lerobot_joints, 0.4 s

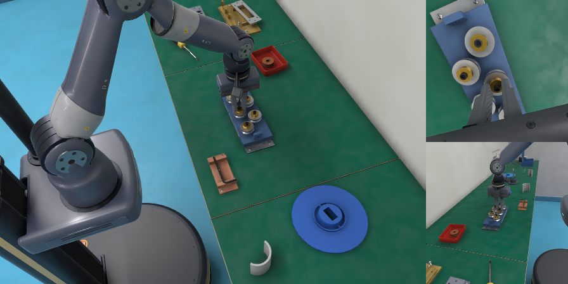R joints -15 44 86 0 50 -71, 513 123 64, -1 0 -100, -100 7 1, 16. Torso joints 472. Base. Camera 290 -576 844, 11 60 -79, 95 -30 -10
{"j1.pos": -15.0, "j2.pos": 44.3, "j3.pos": 86.0, "j4.pos": 0.4, "j5.pos": 49.8, "j6.pos": -71.0, "grip.pos": 15, "t1.pos": 472.4, "forward.pos": 0.0, "left.pos": 0.0, "turn_left.pos": 0.0}

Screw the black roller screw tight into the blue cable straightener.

{"j1.pos": -15.1, "j2.pos": 44.3, "j3.pos": 86.1, "j4.pos": 0.3, "j5.pos": 49.7, "j6.pos": -125.9, "grip.pos": 12, "t1.pos": 472.4, "forward.pos": -0.1, "left.pos": 0.2, "turn_left.pos": 0.0}
